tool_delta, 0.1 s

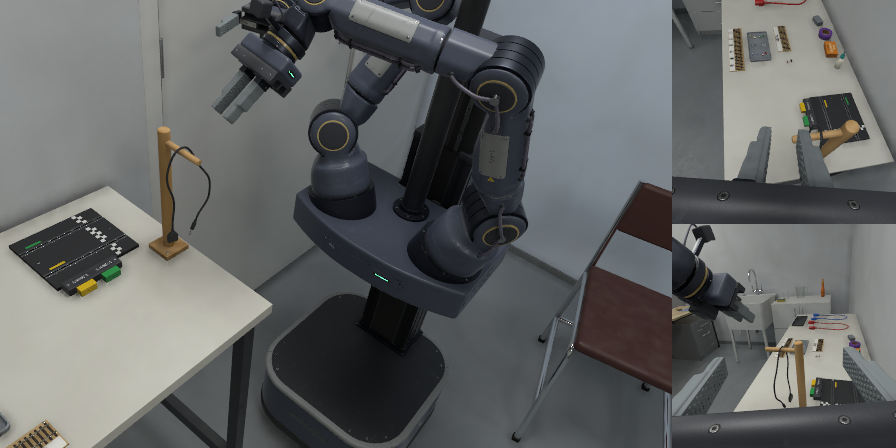R -105 417 1051, -36 7 -93, -93 1 36, 110. L -107 435 790, -56 68 -46, -64 0 77, 24. Camera 790, 10 63 77, 99 -16 0

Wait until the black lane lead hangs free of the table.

R500500500500500500500 L503485484500500500500
